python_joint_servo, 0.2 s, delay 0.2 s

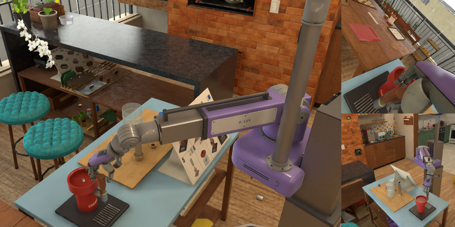R joints -64 89 131 -20 -56 34, 403 628 219, 1 0 -100, 81 59 1, 40, tips 14 20 122, 21 75 123, 4 75 123, -13 74 119, -28 76 108. Torso joints 712. Base. Camera -422 1083 1096, 60 -59 -54, -70 -72 1
arm.servo_j([-1.113, 1.551, 0.131, -0.351, -0.985, 0.595])
arm.gripper.move(0.040)
arm.move_thumb(0.014, 0.020, 0.122)
arm.move_index(0.021, 0.075, 0.123)
arm.move_middle(0.004, 0.075, 0.123)
arm.move_ring(-0.013, 0.074, 0.119)
arm.move_little(-0.028, 0.076, 0.108)
torso.move(0.712)
base.move(0.000, 0.000, 0.000)

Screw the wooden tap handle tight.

arm.servo_j([-1.107, 1.551, 0.129, -0.330, -0.975, 0.567])
arm.gripper.move(0.037)
arm.move_thumb(0.015, 0.022, 0.122)
arm.move_index(0.021, 0.074, 0.123)
arm.move_middle(0.004, 0.073, 0.123)
arm.move_little(-0.027, 0.075, 0.108)
